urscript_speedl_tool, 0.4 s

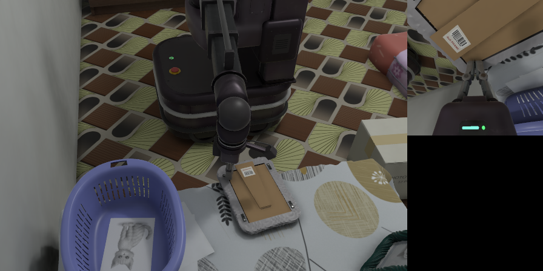R 65 741 629, 0 100 -1, -20 -1 -98, 2. Camera 773, 0 70 72, 100 0 0

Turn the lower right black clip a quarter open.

speedl(in_tool([-0.010, 0.020, 0.001, 0.00, -0.02, 1.78]), a=5)
rq_move(255)
